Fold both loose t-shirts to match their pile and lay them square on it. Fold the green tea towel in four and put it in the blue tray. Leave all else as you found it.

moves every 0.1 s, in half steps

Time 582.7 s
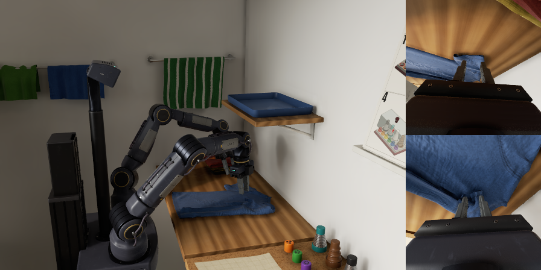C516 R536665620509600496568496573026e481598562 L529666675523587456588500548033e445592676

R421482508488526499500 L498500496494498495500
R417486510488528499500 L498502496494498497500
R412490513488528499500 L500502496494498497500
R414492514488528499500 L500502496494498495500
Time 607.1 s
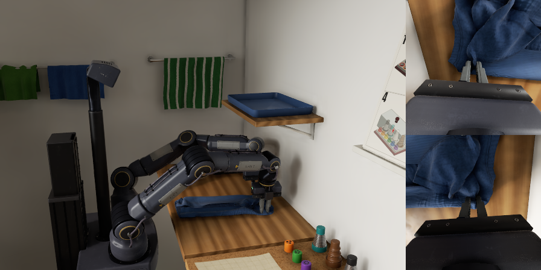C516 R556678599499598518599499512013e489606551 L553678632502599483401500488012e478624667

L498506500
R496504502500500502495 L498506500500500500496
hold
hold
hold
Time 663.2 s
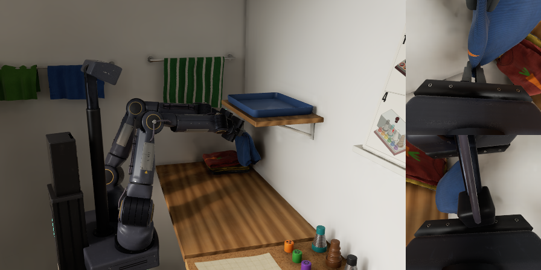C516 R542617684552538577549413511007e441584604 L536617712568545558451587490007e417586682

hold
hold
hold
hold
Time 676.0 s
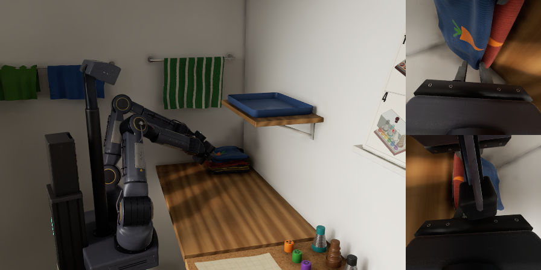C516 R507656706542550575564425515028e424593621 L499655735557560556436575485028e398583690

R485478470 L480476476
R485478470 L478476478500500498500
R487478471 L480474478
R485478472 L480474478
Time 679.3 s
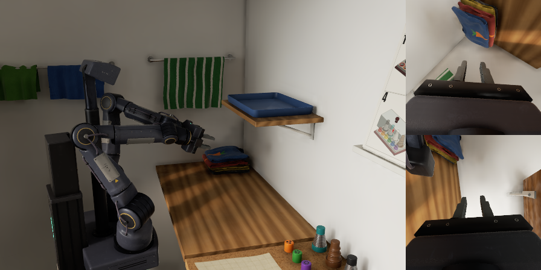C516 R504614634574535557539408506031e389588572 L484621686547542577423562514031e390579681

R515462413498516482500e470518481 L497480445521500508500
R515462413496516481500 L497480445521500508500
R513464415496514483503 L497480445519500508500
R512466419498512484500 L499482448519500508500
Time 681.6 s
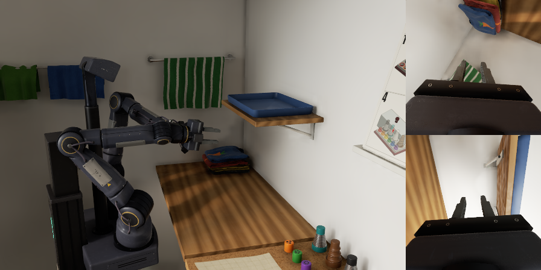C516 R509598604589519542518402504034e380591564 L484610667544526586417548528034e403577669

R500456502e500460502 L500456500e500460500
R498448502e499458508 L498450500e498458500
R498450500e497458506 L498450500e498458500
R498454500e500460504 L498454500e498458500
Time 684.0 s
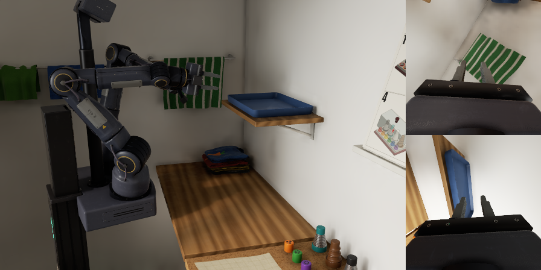C516 R509546604589519542518402504034e380538564 L484558667544526586417548528034e403524669

Re500494500
hold
R500498500
hold
hold
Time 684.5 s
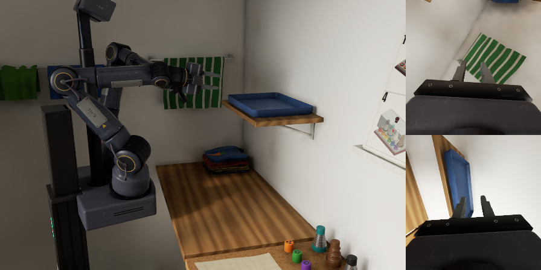C516 R509546604589519542519402504034e381537564 L484558667544526586417548528034e403523669

B500501504
B499505517
B498509534
B497514550
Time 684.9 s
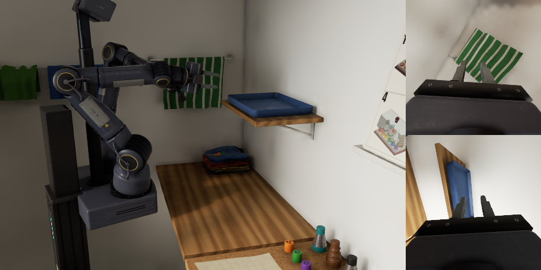C516 R508546614586519548518402505034e382537565 L478558675538526589415548522034e399523671

B497517560
B497517563
B497517563
B497515556
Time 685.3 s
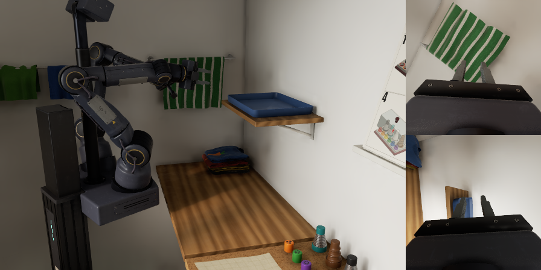C516 R500546642575519563517402509034e385537569 L459558696520526594413548506034e383523676

B498511543
B498507527
hold
hold
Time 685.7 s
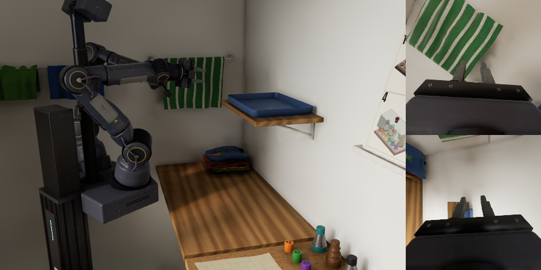C516 R496545650571519568516402510034e386537571 L451558702514526596413548500034e374523678

hold
hold
hold
hold
hold
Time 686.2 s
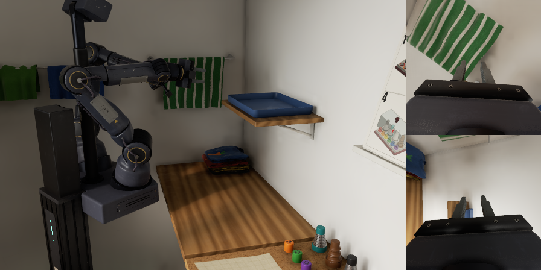C516 R496545650571519568516402510034e386537571 L451558702514526596412548500034e375523678

R500494502504500502500
R504486504510500505500
R505478507518500506500
R509470509523502508500
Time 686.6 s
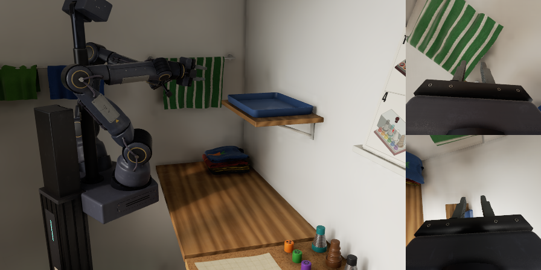C516 R497542651570515569520402501034e388536570 L451558702514526596412548500034e375523678

R513464511529502513500
R517458514535502516500e524486498
R521454514540502520500e530484497
R525450511544502522500e537484492
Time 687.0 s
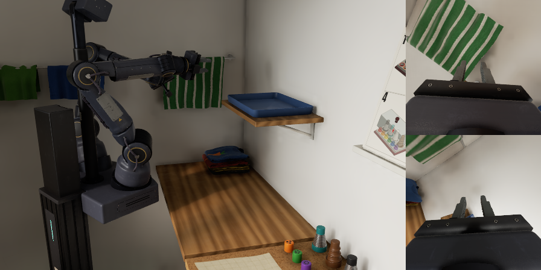C516 R501533654570506571533409475034e394533570 L451558702514526596412548500034e375523678

R529446509550502527500e543482488
R535446508553504533500e547482491
R539450508557504538500e553482491
R544456504558504540500e555482491
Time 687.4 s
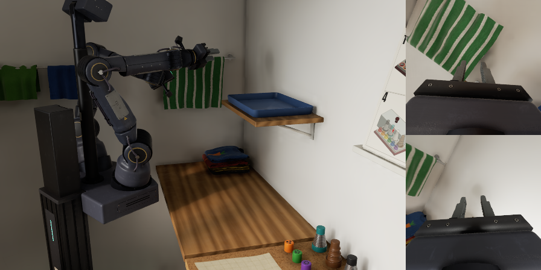C516 R510523656572496569552437442034e404529569 L451558702514526596412548500034e375523678

R550462503562504546500e561482492
R556470504565504553500e565484494
R558480506565504559500e566486499
R557492510564504563500e568488503
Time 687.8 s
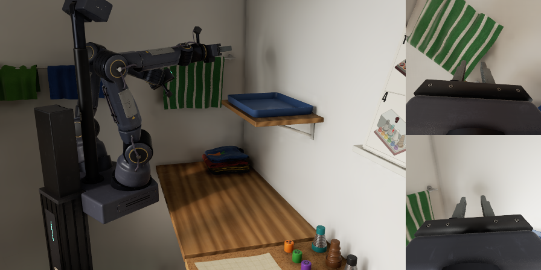C516 R523517658576496564564496423034e418526567 L452558702514526596412548500034e375523678

R557504514564504567500e568490507
R552516521561502570500e569492509
R545528531559500574500
R538536538557498576500
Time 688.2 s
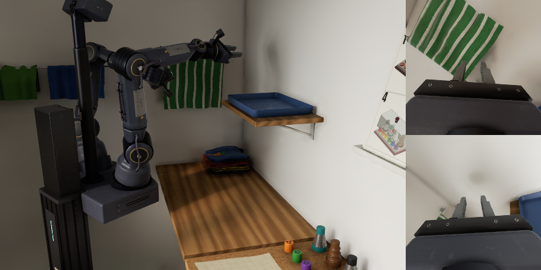C516 R534522663576509564546561436034e433524569 L452558702514526596412548500034e375523678

R529542547556498580500
R517544556552494582500
R504544563550492583500
R493540572548490585500
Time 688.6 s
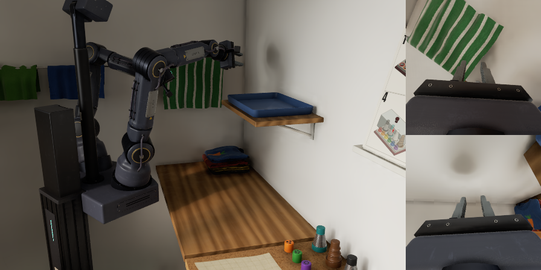C516 R538532676561527574496595468034e449525572 L452558702514526596412548500034e375523678

R485532573544488583500
R475522572540486578500
R467514573540484578500
R463504569537482576500
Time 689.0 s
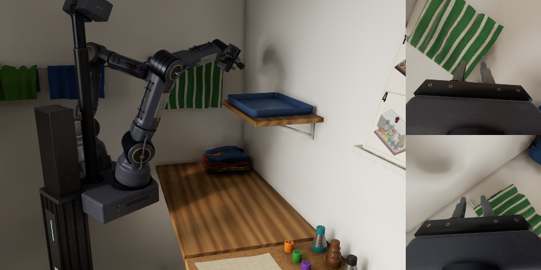C516 R533537692534532588443582492034e463528579 L452558702514526596412548500034e375523678

R464494561533480570500
R464486555532480565500
R465480549528480561500
R468474543526480557500
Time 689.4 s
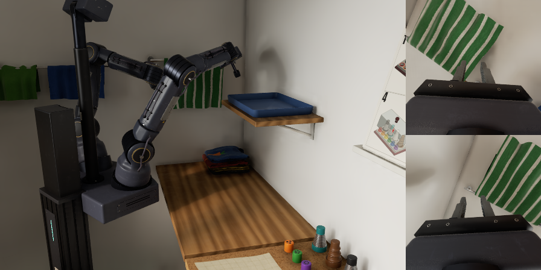C516 R526534704506521597411546496034e474532584 L452558702514526596412548500034e375523678

R470470535525480551500
R475470528522482544500e530518523
R480470520518484540500
R482472516517486534500
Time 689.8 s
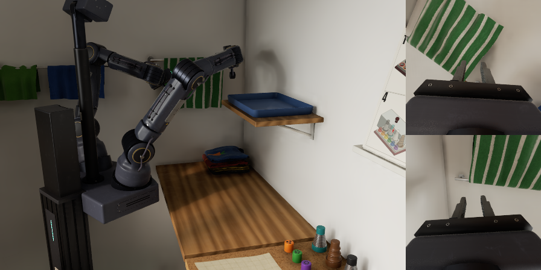C516 R522529709490507599402518489034e481537589 L452558702514526596412548500034e375523678

R489478513513488527500
R491480509512490521500
R491484505509492515500e509506511
R494490501505496511500e503502508
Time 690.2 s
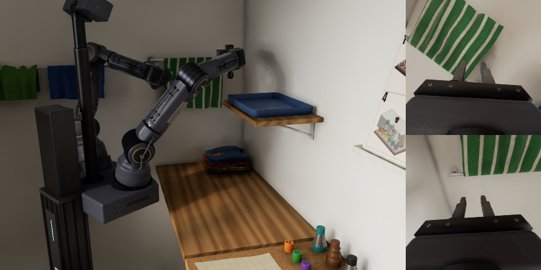C516 R520525711482496598402501482034e484539591 L452558702514526596412548500034e375523678

Re502502504
hold
R498498500
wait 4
R494498499
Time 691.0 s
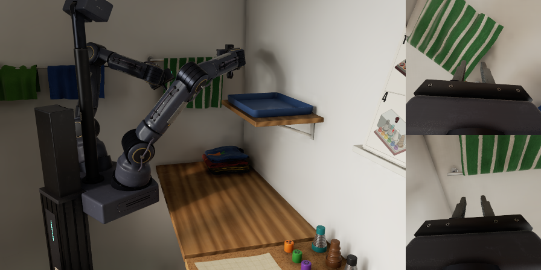C516 R520524711482495598402500482034e485539591 L452558702514526596412548500034e375523678

hold
hold
hold
R496500504 L498492500504498502500
R497502508502498500500 L500482500505496507500
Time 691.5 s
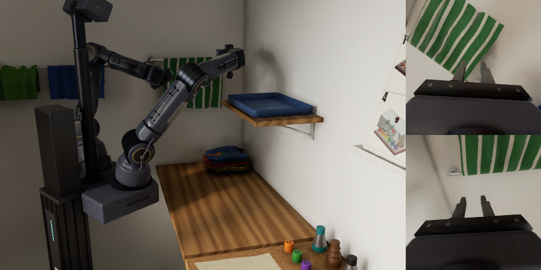C516 R520525712482495598402500482034e484539591 L452557702513525596412547500034e375523677

R499506512 L504474502509494511500
R501508514 L506468505513492513500
R498510518 L505464507517490516500e526502480
R498512520 L505464509516490518500e521500474
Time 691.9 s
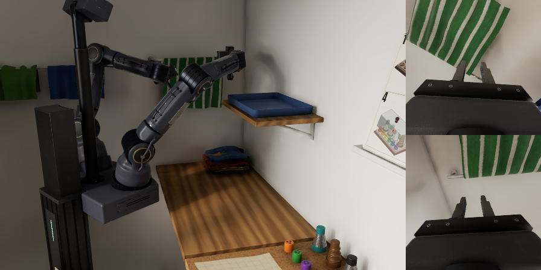C516 R521527715481494598402500481034e487541594 L454550703504516599407537498034e380524675

R498512520502498500500 L503466508516490518500e519502472
R500512520 L503468510517490516500e517502470
R500510522 L503470510515492516500e515502471
R498510522 L501472510514490518500e515504471
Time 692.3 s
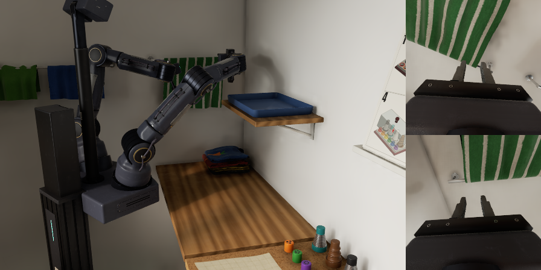C516 R521530720480493598402500480034e489543597 L455544705496506600403525495034e383524668

R496510522502498500500 L499476514512488517500e517506472
R498512524504498500500 L500478518510488517500e519506474
R497514526 L500478524508488519500e518506476
R495514526502500500500 L497478526508486519500e518506478
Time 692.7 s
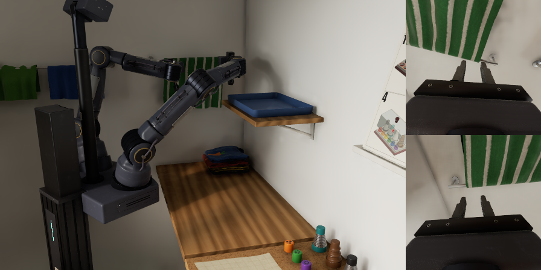C516 R521533725479492597402500479034e492546602 L456539710486497599402512487034e387525663

R493512525502498500500 L493482527508488517500e516506479
R496510524502498500500 L493484527506488517500e516506481
R496508520502500500500 L496488524505490515500e515506489
R495506514502500500500 L496492516505494511500
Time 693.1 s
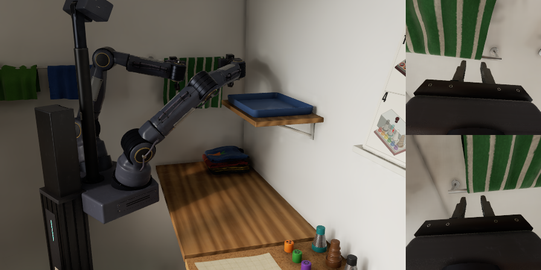C516 R521535730478490597402500478034e494549606 L455536715479491597402502479034e390526659

R495502508 L495496510
hold
L494498499500500500500
hold
L496498500
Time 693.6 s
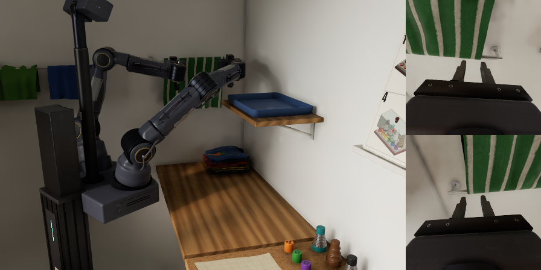C516 R521536731478490597402500478034e494550607 L455536716478489597402500478034e391527659

R493498505 L495498506
R491498513 L495498514
R488498521 L492498521
R487496525498500500500 L491498527498500498500
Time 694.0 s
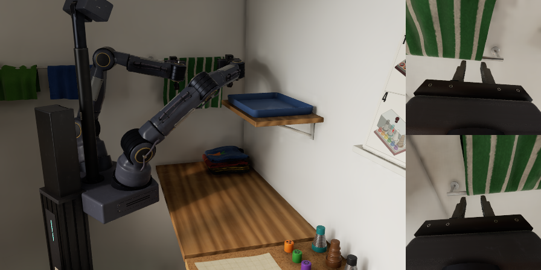C516 R520536733478490597402500478034e494550609 L455536718478489597402500478034e390526660

R485496527 L491498529
R485496527498500498500 L491496529498500500500
R488498523 L492496523
R490496515 L492498515
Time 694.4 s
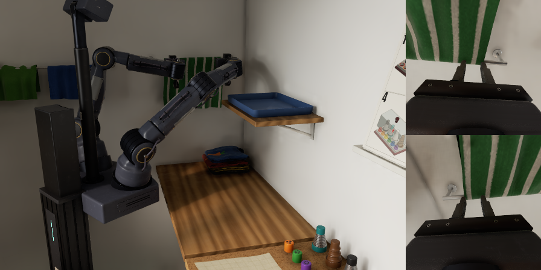C516 R518535739478491597403500478034e493551614 L454535725478491597402500478034e389526663

R493498505
L496498502
R496498500
hold
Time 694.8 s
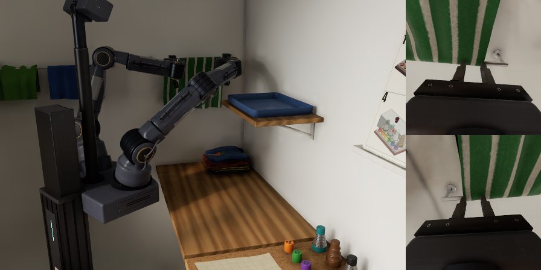C516 R518535740478491597402500478034e493551615 L453535725478491597402500478034e389526663

hold
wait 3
L494498499
hold
hold
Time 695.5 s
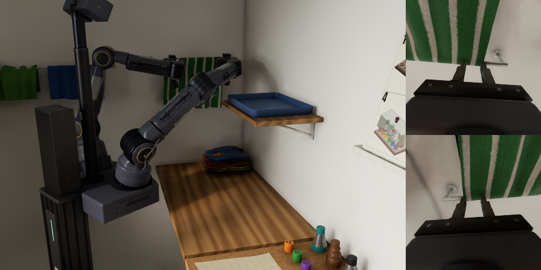C516 R518535740478491597403500478034e493551615 L453535726478491597402500478034e389526663

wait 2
R496498502
L496500502
R496498502
R496498502 L496498502
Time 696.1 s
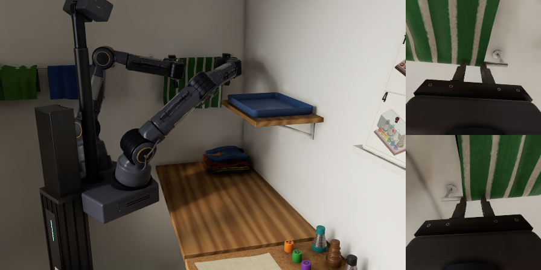C516 R518535740478491597403500478034e493551615 L453535726478491597402500478034e389526663

R496498504 L496498502
R496498504 L496498504
hold
R496498502 L496498502
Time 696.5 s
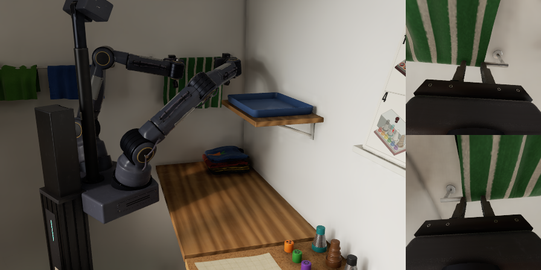C516 R517535741478491597403500478034e493551616 L453535726478491597402500478034e388526664

R496498502
R496498502500500500497 L496498502
hold
hold
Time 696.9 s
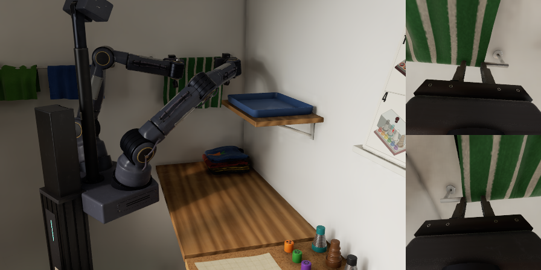C516 R517535742478491597403500478034e493551616 L453535727478491597402500478034e388526664

hold
hold
R496498500
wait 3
L498500500
R492498501 L500500502
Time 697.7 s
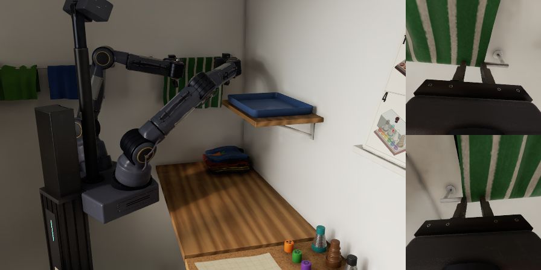C516 R517535742478491597403500478031e493551616 L453535727478491597402500478034e388526664

R490498503 L504498504
hold
R494498501 L498498502500500500497
R496498502 L496498502
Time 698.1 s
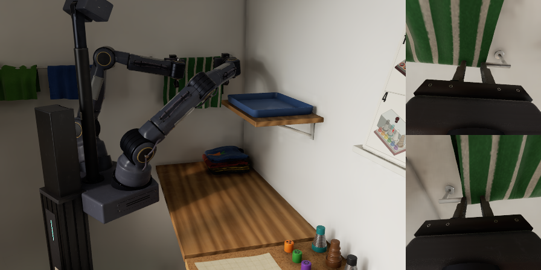C516 R516535742478491597403500478031e493551617 L454535727478491597402500478034e389526664

R496498504 L494498503
hold
R494498503 L496500504
hold
